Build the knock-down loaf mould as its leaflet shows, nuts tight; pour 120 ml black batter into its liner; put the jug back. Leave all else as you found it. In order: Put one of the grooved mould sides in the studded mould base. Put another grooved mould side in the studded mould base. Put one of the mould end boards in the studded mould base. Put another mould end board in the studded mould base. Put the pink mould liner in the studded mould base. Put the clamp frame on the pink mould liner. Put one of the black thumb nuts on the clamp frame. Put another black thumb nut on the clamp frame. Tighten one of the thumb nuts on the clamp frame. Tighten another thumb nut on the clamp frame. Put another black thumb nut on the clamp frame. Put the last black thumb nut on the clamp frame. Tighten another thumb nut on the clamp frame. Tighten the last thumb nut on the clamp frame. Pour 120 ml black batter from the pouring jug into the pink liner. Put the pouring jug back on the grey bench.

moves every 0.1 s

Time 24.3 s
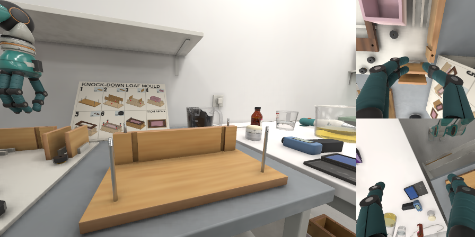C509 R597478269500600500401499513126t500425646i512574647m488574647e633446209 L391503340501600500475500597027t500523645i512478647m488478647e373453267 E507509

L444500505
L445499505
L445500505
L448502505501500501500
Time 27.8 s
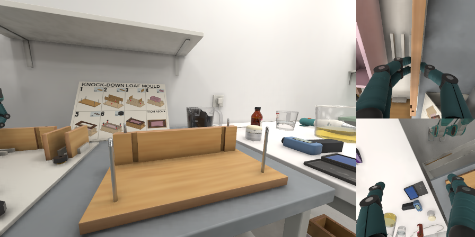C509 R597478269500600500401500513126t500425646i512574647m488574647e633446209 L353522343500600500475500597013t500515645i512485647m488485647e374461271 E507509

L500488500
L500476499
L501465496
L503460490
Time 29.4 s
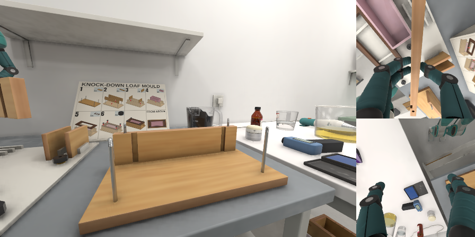C509 R597478269500600500401500513126t500425646i512574647m488574647e633446209 L387489323499600500536500593013t500515645i512485647m488485647e367448252 E507509

L556499491500533499500
L555499490499532499500e506497512
L554499490499532499500
L555499491500532499500
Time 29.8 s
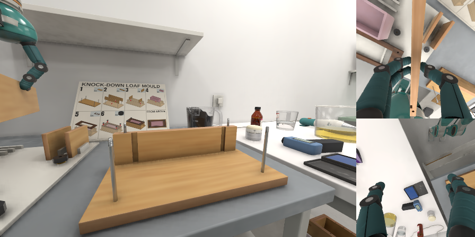C509 R597478269500600500401500513126t500425646i512574647m488574647e633446209 L411489319499600500576500566013t500515645i512485647m488485647e370447258 E507509

L555500491500532499500
L555499490500531499500
L555499490500531500500
L555499490500532500500
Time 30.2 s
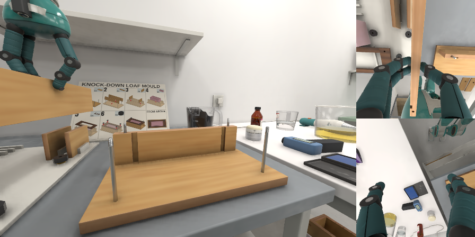C509 R597478269500600500401500513126t500425646i512574647m488574647e633446209 L437489314499600501598501518013t500515645i512485647m488485647e376448270 E507509

L554499490499532499500t500486494i500512495m500511496e527499532
L555499491499532499500e529498532
L555499491500532499500e534500533
L555500490500532500500e538499532
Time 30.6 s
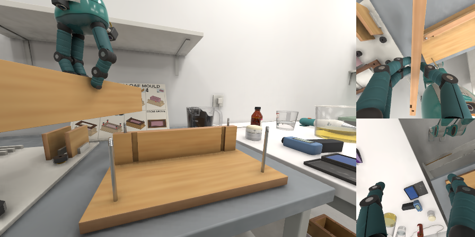C509 R597478269500600500401500513126t500425646i512574647m488574647e633446209 L461489309500600501595500470013t500515645i512485647m488485647e390448284 E507509

L554499490500532500500
L554499490500532499500
L554499490500531499500
L554499491500531500500
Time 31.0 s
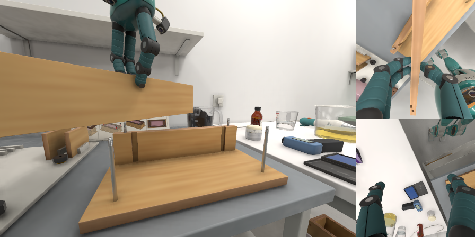C509 R597478269500600500401500513126t500425646i512574647m488574647e633446209 L484489305500600501571501429013t500515645i512485647m488485647e409448297 E507509

L555499491500532500500
L554500490500532499500e551500513
L547501491500527499500e543500508
L538502493500522499500e535495503
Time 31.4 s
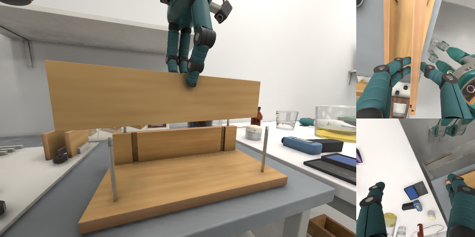C509 R597478269500600500401500513126t500425646i512574647m488574647e633446209 L506490300500600500534500406013t500515645i512485647m488485647e431449303 E507509

L523503496500514499500e520493500
L511501498501507499500e508492498
Le502496499
L501498500
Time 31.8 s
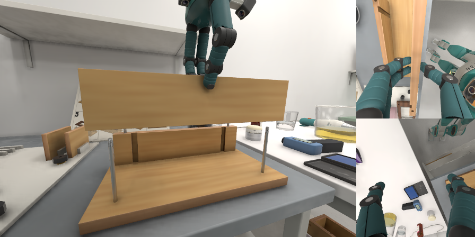C509 R597478269500600500401500513126t500425646i512574647m488574647e633446209 L511490300501600501524501403013t500515645i512485647m488485647e437446302 E507509

hold
L500498500500500500500
hold
hold
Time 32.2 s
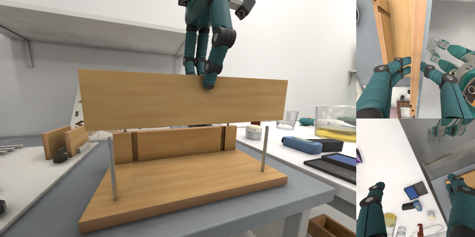C509 R597477269500600500401500513126t500425646i512574647m488574647e633446210 L511490300501600501524501403013t500515645i512485647m488485647e437446303 E507509

L500503500
L500506501
L500507501
L500506500
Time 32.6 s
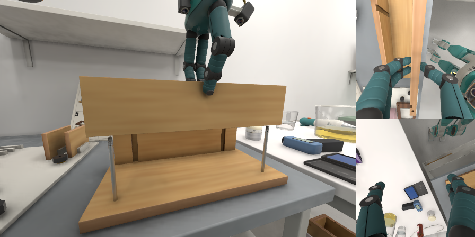C509 R597478269500600500401500513126t500425646i512574647m488574647e633446209 L511493300501600501525501403013t500515645i512485647m488485647e436447303 E507509

L500505499
L500505500
L500503500
hold
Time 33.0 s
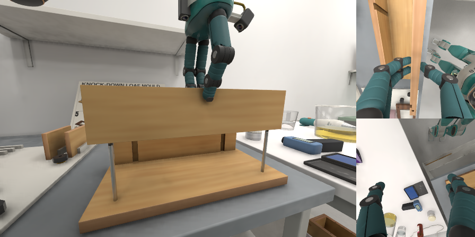C509 R597478269500600500401500513126t500425646i512574647m488574647e633446209 L511495300501600501525501403013t500515645i512485647m488485647e436448303 E507509

hold
L500509500
L500520500
L499525500
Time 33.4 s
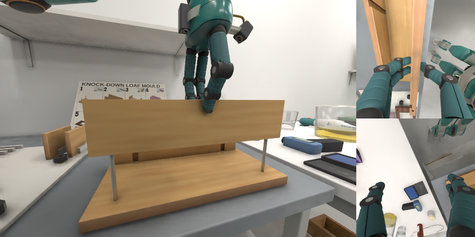C509 R597478269500600500401500513126t500425646i512574647m488574647e633446210 L511501300501600501525501403013t500515645i512485647m488485647e436451304 E507509

L500524500
L500524500
L500524500
L500524500500500501500e500509501
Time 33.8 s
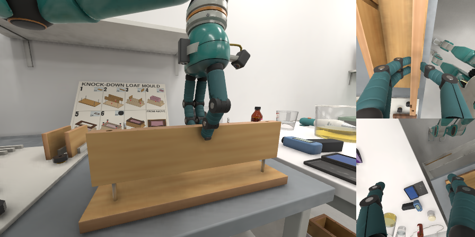C509 R597478269500600500401500513126t500425646i512574647m488574647e633446210 L511512300500600501525501403013t500515645i512485647m488485647e436457305 E507509

L500523500
L500517500
L500512500
L500504500
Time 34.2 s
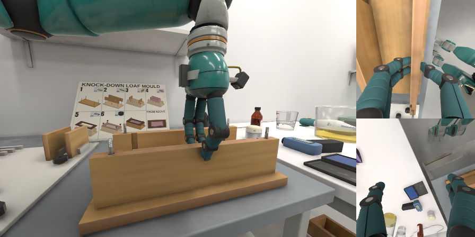C509 R597478269500600500401500513126t500425646i512574647m488574647e633446209 L511519300500600501525501403013t500515645i512485647m488485647e436461305 E507509

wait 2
L499501500t500493498i500506498m500506498
Lt500501500i500501500m500501500
Lt500502500i500499500m500498500
Lt500502500i500497500m500497500
Lt500503500i500496500m500496500
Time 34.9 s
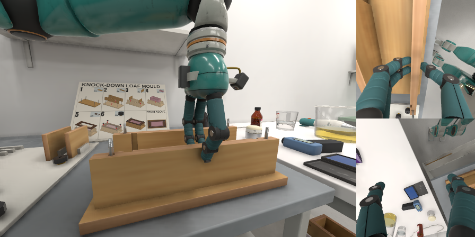C509 R597478269500600500401500513126t500425646i512574647m488574647e633446209 L511519300500600501525501403017t500518646i512483647m488483647e436461305 E507509

Lt500506500i500494500m500494500
Lm500496500
Li500497500
hold
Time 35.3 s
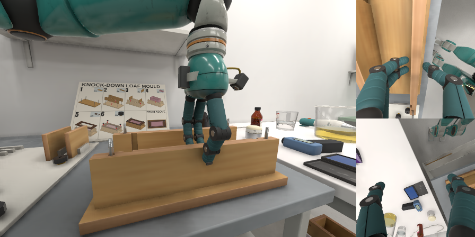C509 R597478269500600500401500513126t500425646i512574647m488574647e633446209 L511519300500600501525501403028t500523646i512478647m488478647e436461305 E507509

hold
L501489500
L501471500
L495463503500498500500t500499500i500501500m500501500
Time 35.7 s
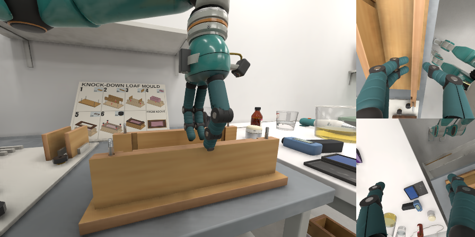C509 R597478269500600500401500513126t500425646i512574647m488574647e633446209 L511511300500600501525501403028t500523646i512478647m488478647e436458305 E507509

L486468507500494500500
L474479513500487500500
L460490519500480500500
L452497523500476500500
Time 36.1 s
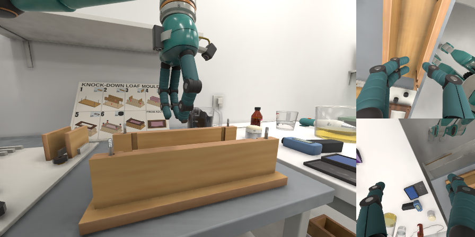C509 R597478269499600500401499513126t500425646i512574647m488574647e633446209 L497504307500600501546501411027t500523646i512479647m488479647e425453303 E507509

L449500524500475500500
L450500524500476500500e457498485
L449500525500475500500e460498483
L450500525500475500500e462498481
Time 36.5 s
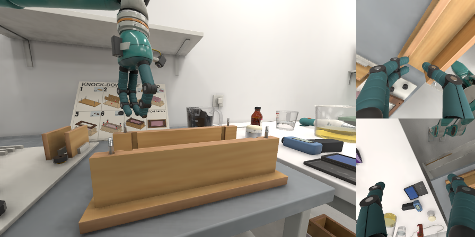C509 R597478269500600500401500513126t500425646i512574647m488574647e633446209 L475503318500600501576500435027t500523646i512479647m488479647e406453297 E507509

L450500524500475500500
L450501524500475501500
L450500525500475501500
L450500525500475500500
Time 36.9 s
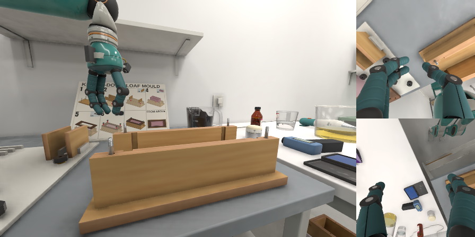C509 R597478269500600500401499513126t500425646i512574647m488574647e633446209 L454503329500600500594500467027t500523646i512479647m488479647e392453288 E507509

L450500524500476500500
L449500524500476501500
L449499525500475501500
L452501524501475500500
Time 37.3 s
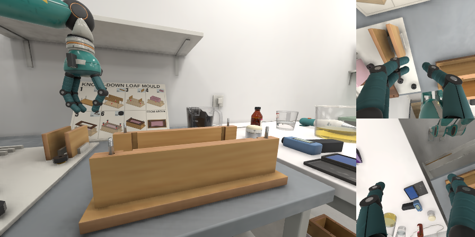C509 R597478269500600500401500513126t500425646i512574647m488574647e633446209 L432503340500600500600500504027t500523646i512479647m488479647e385454282 E507509

L455503522501476500500e492500492
L465509517500482501500e496501496
L480517509500491501500e497504498
L493519504
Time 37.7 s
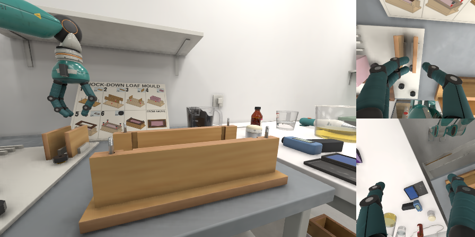C509 R597478269500600500401500513126t500425646i512574647m488574647e633446209 L420507346500600500597500525027t500523646i512479647m488479647e383455280 E507509

L498512501
L500505500
hold
hold
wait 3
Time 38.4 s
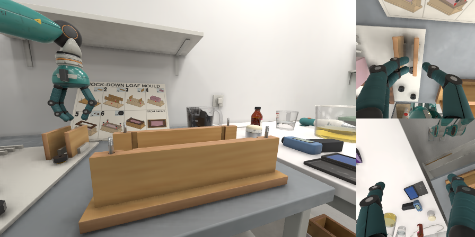C509 R597478269500600500401500513126t500425646i512574647m488574647e633446210 L419511346500600500597500525027t500523646i512479647m488479647e382456280 E507509

L500513499501500500500
L500525499
L500527499
L500521500
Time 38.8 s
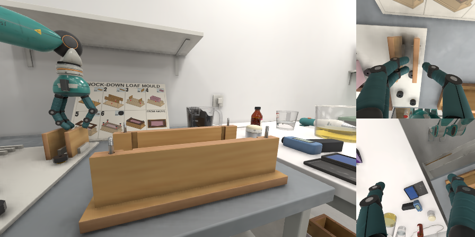C509 R597478269500600500401500513126t500425646i512574647m488574647e633446210 L419518346500600501597500525027t500523646i512479647m488479647e381458280 E507509

L500512499
L500505499
hold
Lt500495500i500505500m500505500
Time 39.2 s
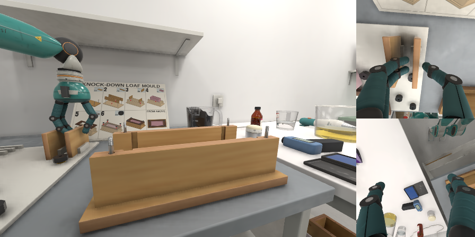C509 R597478269500600500401500513126t500425646i512574647m488574647e633446210 L419522345500600501597500525026t500522646i512479647m488479647e381460280 E507509

Lt500494500i500506500m500506500
Lt500494500i500506500m500506500
Lt500494500i500506500m500506500
Lt500494500i500506500m500506500
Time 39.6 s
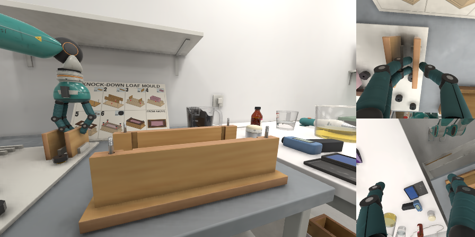C509 R597478269500600500401500513126t500425646i512574647m488574647e633446210 L419522345500600501597500525013t500516646i512485647m488486647e381460280 E507509

Lt500494500i500506500m500506500
Lt500498499i500501499m500502499
Lt500490495i500507496m500508496
Lt500481490i500514493m500515493
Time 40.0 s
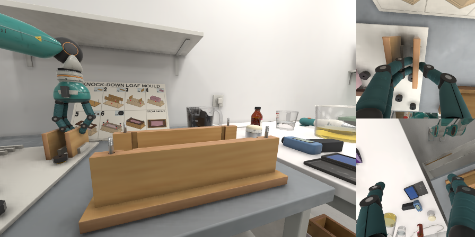C509 R597478269500600500401500513126t500425646i512574647m488574647e633446210 L419522345500600501597500525007t500513646i512488646m488488647e381460280 E507509

Lt500475487i500519491m500519491
Lt500477487
Lm500519491
Lt500478488
hold
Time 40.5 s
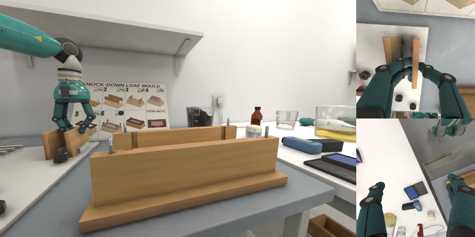C509 R597478269500600500401500513126t500425646i512574647m488574647e633446210 L419522345500600501597500525006t500511645i512488646m488488647e381460280 E507509

hold
L501488500
L501476500
L500465500
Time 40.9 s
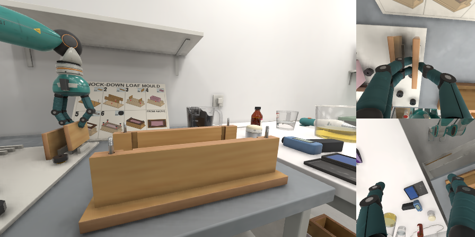C509 R597477269500600500401500513126t500425646i512574647m488574647e633446209 L420517345500600501597500525006t500511645i512488646m488488647e381458280 E507509

L500460500
L500457501
L501458500
L507462499e507485502
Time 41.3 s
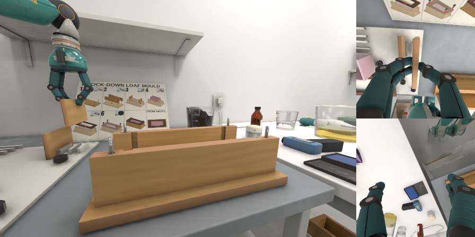C509 R597478269500600500401500513126t500425646i512574647m488574647e633446209 L420497345500600501597500525006t500511645i512488646m488488647e383453280 E507509

L516469497
L531481494
L545493492
L552498491
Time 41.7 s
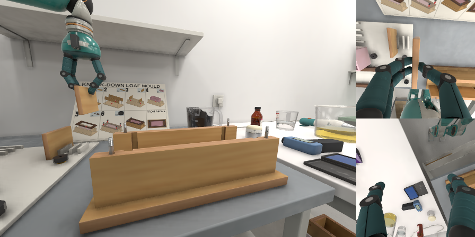C509 R597478269500600500401500513126t500425646i512574647m488574647e633446209 L435490342500600501597500525006t500511645i512488646m488488647e388449284 E507509

L553499490
L555500490
L554500490e527495517
L554500490e529494516
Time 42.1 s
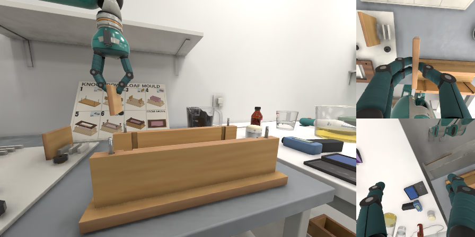C509 R597478269500600500401500513126t500425646i512574647m488574647e633446209 L458490338500600501597500525006t500511645i512488646m488488647e399448291 E507509

L554500490
L554500490
L554500490
L554499490
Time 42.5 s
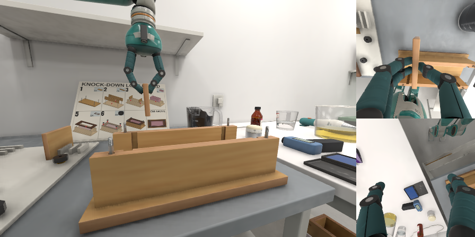C509 R597478269500600500401500513126t500425646i512574647m488574647e633446209 L481490333500600501597500525006t500511645i512488646m488488647e414447298 E507509

L553500490
L554500490
L554500490
L554500490e546495502
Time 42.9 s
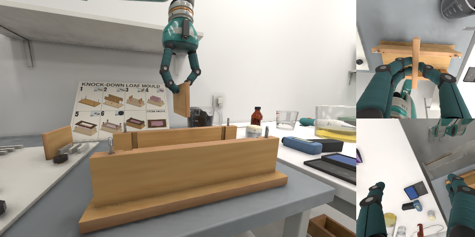C509 R597478269500600500401500513126t500425646i512574647m488574647e633446209 L505490328500600500597500525006t500511645i512488646m488488647e433446302 E507509

L553500490
L553499490501500499500
L553501490
L549502491
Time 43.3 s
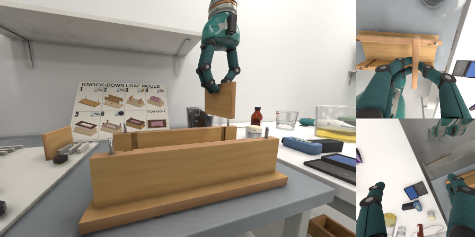C509 R597478269500600500401500513126t500425646i512574647m488574647e633446209 L527491324500600501597500525006t500511645i512488646m488488647e454445301 E507509

L541506492
L525512495
L510516498m500520491
L502513500
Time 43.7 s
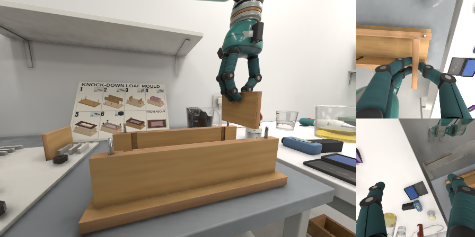C509 R597478269500600500401500513126t500425646i512574647m488574647e633446209 L537495322500600501597500525006t500511645i512488646m488488647e466447299 E507509

L500507500
hold
hold
hold
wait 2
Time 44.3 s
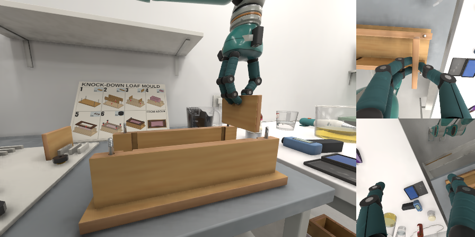C509 R597478269500600500401500513126t500425646i512574647m488574647e633446209 L537497322500600501597499525006t500511645i512488646m488489647e465448299 E507509

L500501500499500501500
L501502500499501502500
L501503500499501502500
L501502500499500502500
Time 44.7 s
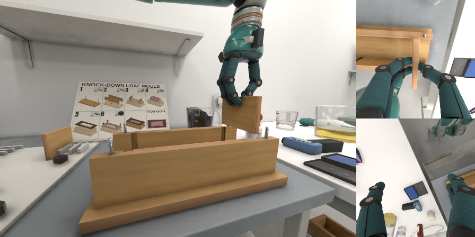C509 R597478269500600500401500513126t500425646i512574647m488574647e633446209 L537498322499600500597501524006t500511645i512488646m488489647e467449298 E507509

L500503500498500502500
L500503500498501502500
L500503500
L501503500500500501500
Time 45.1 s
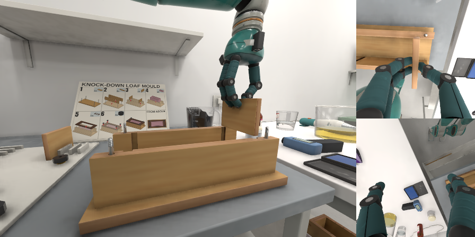C509 R597478269500600500401500513126t500425646i512574647m488574647e633446209 L537499322496600497597505523006t500511645i512488646m488489647e469450298 E507509

L500506500
L500508500
hold
L500501500
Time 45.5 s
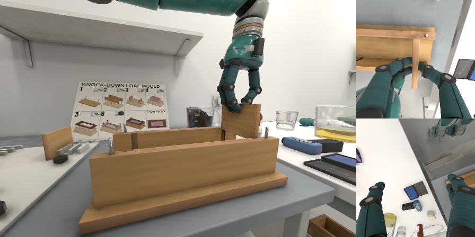C509 R597478269500600500401500513126t500425646i512574647m488574647e633446209 L537502322495600497597505524006t500511645i512488646m488489647e469451298 E507509

Lt500479489m500520490
hold
L500501500
L500510500
L500520500
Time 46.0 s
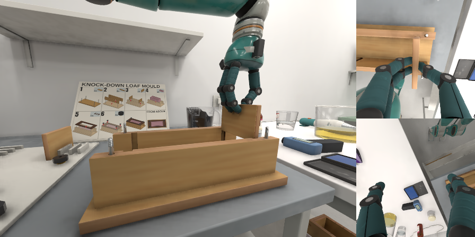C509 R597478269500600500401500513126t500425646i512574647m488574647e633446209 L537502322495600498597505524006t500511645i512488646m488489646e469452298 E507509

L500525500
L500524500
L500523500
L500522500
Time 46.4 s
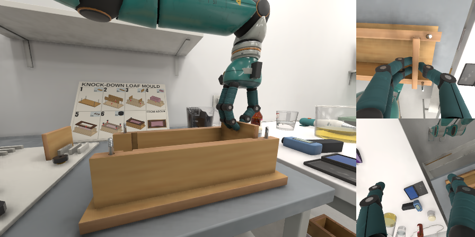C509 R597478269500600500401500513126t500425646i512574647m488574647e633446209 L537514322495600497597505524006t500511645i512488646m488489646e468457300 E507509

L500517500
L500512500
hold
hold
